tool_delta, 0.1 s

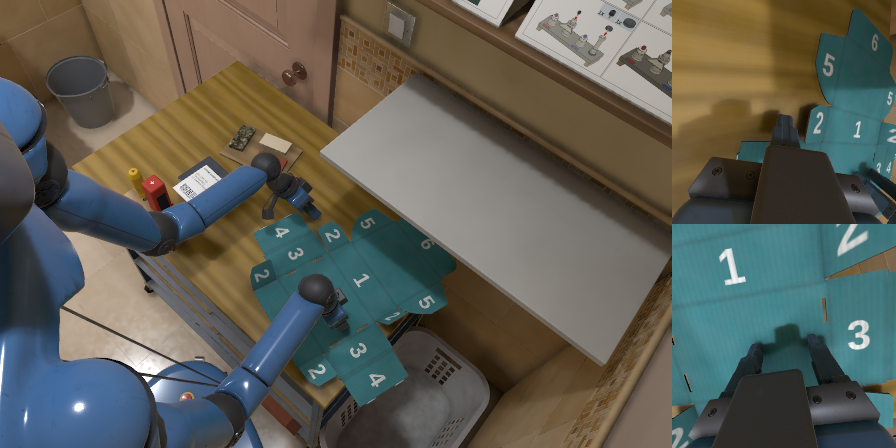R 77 1223 490, 24 96 16, 55 0 -84, 66. L 20 1210 780, 57 82 -6, 50 -41 -76, 0. Base. Camera 1241, 6 85 53, 100 -7 0

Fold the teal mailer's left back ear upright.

R496500511500499500500 L500517515500499502501 B500500500
